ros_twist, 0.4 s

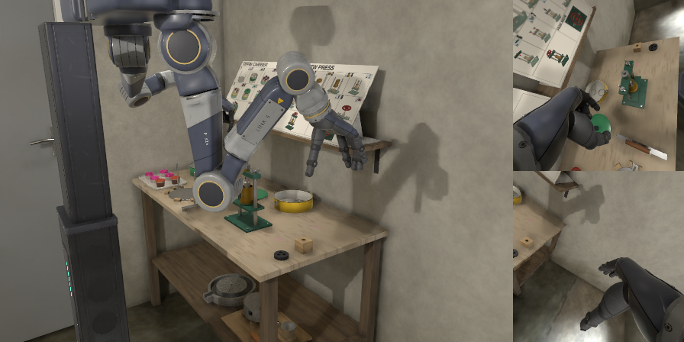R 342 -356 404, 0 0 -100, 100 0 0, 96, tips 15 -12 123, 21 106 124, 4 106 125, -13 107 122, -28 104 102. L 491 463 353, -12 12 -99, -71 68 17, 29, tips 15 -16 124, 15 -77 126, 6 -43 74, -10 -40 66, -22 -39 59. Base. Camera -263 -1028 656, 50 82 -28, 85 -53 -1

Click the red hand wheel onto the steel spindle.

right_twist: {linear: {x: -0.001, y: 0.002, z: 0.001}, angular: {x: 0.00, y: 0.00, z: 0.00}}
right_gripper: {position: 0.096}
right_thumb: {thumb_x: 0.000, thumb_y: 0.000, thumb_z: 0.000}
right_index: {index_x: 0.000, index_y: 0.000, index_z: 0.000}
right_middle: {middle_x: 0.000, middle_y: 0.000, middle_z: 0.000}
right_ring: {ring_x: 0.000, ring_y: 0.000, ring_z: 0.000}
right_little: {little_x: 0.000, little_y: 0.000, little_z: 0.000}
left_twist: {linear: {x: -0.001, y: 0.002, z: 0.000}, angular: {x: 0.00, y: 0.00, z: 0.00}}
left_gripper: {position: 0.029}
left_thumb: {thumb_x: 0.000, thumb_y: 0.000, thumb_z: 0.000}
left_index: {index_x: 0.000, index_y: 0.000, index_z: 0.000}
left_middle: {middle_x: 0.000, middle_y: 0.000, middle_z: 0.000}
left_ring: {ring_x: 0.000, ring_y: 0.000, ring_z: 0.000}
left_little: {little_x: 0.000, little_y: 0.000, little_z: 0.000}
cmd_vel: {linear: {x: -0.025, y: 0.278}, angular: {z: -0.127}}
